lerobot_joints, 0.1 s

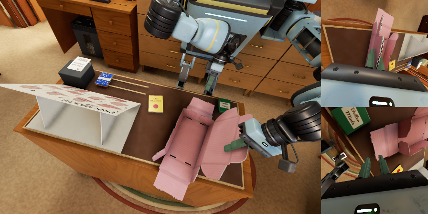R joints 128 -1 -107 126 71 -89 50, 335 16 106, 40 -8 -91, 90 -17 40, 25. L joints 115 25 -85 66 104 -67 32, 660 85 170, 13 -48 -87, -14 -87 46, 2. Torso joints 385. Base. Camera 894 -115 625, -58 -9 -81, -25 97 7
{"right_j1.pos": 127.5, "right_j2.pos": -0.5, "right_j3.pos": -107.4, "right_j4.pos": 126.2, "right_j5.pos": 71.0, "right_j6.pos": -88.5, "right_j7.pos": 49.7, "right_grip.pos": 23, "left_j1.pos": 115.5, "left_j2.pos": 24.6, "left_j3.pos": -85.4, "left_j4.pos": 65.8, "left_j5.pos": 103.6, "left_j6.pos": -67.4, "left_j7.pos": 31.6, "left_grip.pos": 2, "t1.pos": 385.4, "forward.pos": 0.0, "left.pos": 0.0, "turn_left.pos": 0.0}

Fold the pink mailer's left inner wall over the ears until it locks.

{"right_j1.pos": 125.9, "right_j2.pos": -1.4, "right_j3.pos": -108.4, "right_j4.pos": 126.3, "right_j5.pos": 69.9, "right_j6.pos": -88.3, "right_j7.pos": 51.0, "right_grip.pos": 22, "left_j1.pos": 116.1, "left_j2.pos": 20.6, "left_j3.pos": -85.2, "left_j4.pos": 58.0, "left_j5.pos": 105.4, "left_j6.pos": -71.9, "left_j7.pos": 29.2, "left_grip.pos": 0, "t1.pos": 385.6, "forward.pos": 0.0, "left.pos": 0.1, "turn_left.pos": 0.0}
